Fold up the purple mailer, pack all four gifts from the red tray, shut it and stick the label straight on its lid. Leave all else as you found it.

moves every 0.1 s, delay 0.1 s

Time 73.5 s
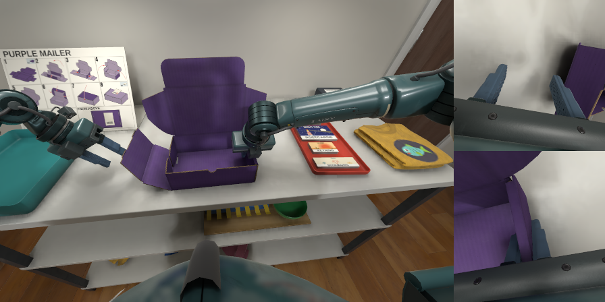C542 R516596351495589545599500510009e587524308 L421585336546586522587452509063e367540255 E494542

L500501501500500500500
L501501501
L506501501501500499500
L514502502501499499500e501498504
L524502505502498499500e502498507
L532500507504497498500e503498510
L534495509507496499500
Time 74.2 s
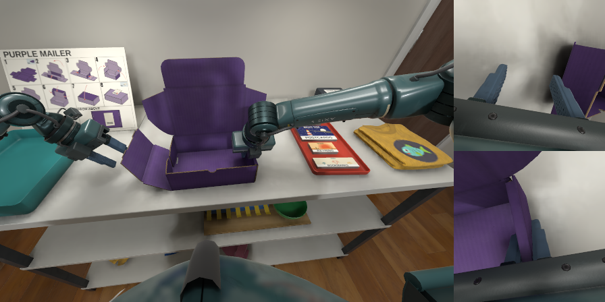C542 R516596351495589545599500510009e587524308 L428586337547585525586450509063e368540257 E494542

L533487512510494500507
L533485513511493499500
L535487513512493497500
L536490513510494497500
L536492512509495498496
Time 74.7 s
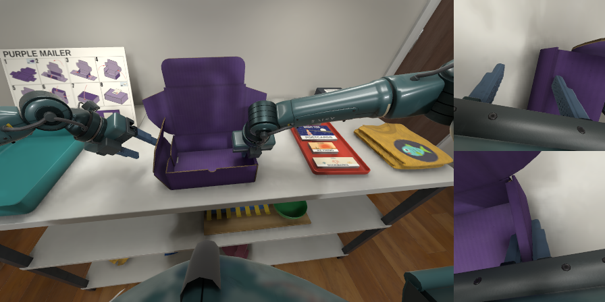C542 R516596351496589545600500510009e587524308 L445580342545577545584446509070e371539264 E494542

L533496510506496502500
L530500507504497506495e515493526
L524503505501499511500
L517506504499500514500
L511506503498500514500
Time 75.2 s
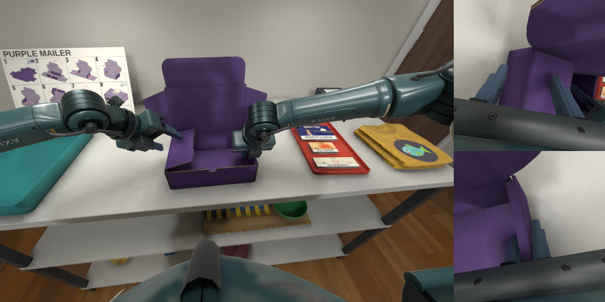C542 R516596351496589545600500510009e587524308 L460578346535577553588454509062e379535277 E494542

L507504502498499512497
L504502501498499510500
L503502501498500510500
L502503501499500509500
L502505501499500508497
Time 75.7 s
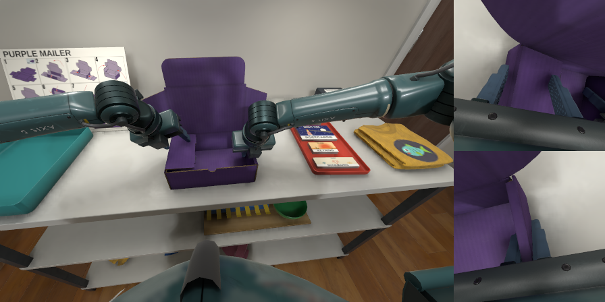C542 R516596351496589545600500510009e587524308 L463579346519584551595472511059e387531285 E494542

L500509501499500507500
L499513501499500507497
L498515500499500507500
L498515500499500507494
L497514500499500506500
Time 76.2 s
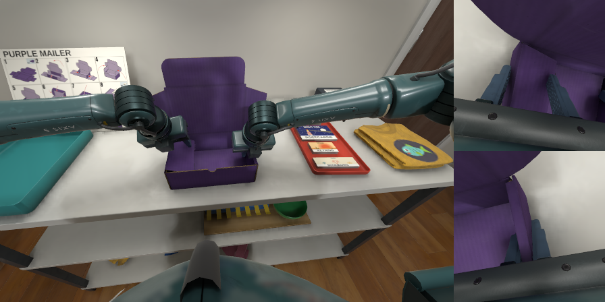C542 R516596351496589545600500510009e587524308 L463584346508586550598485511049e391531288 E494542

L497515500498500506490
L496514500498500506493
L498514500499501505494
L497513500499500505494
L496510501499500504491
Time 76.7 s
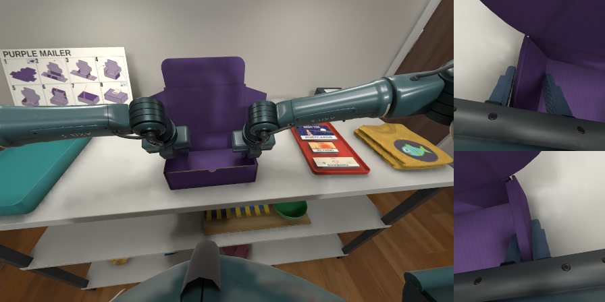C542 R516596351496589545599500510009e587524308 L461590346499587549599495511034e394532291 E494542

L497507501499500503500
L497506501500500502493
L497505501
L497504501500500500491
L495503500
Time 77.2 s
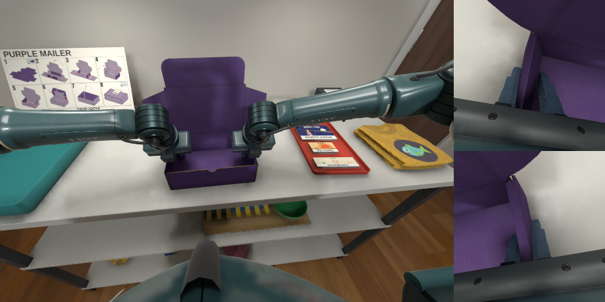C542 R516596351495589545599500510009e587524308 L460592346495587549599500511023e394532291 E494542

L496501500499500499490
L496501500499500498490
L498500501500500497493
L498500501501500497494
L499499501500500498495
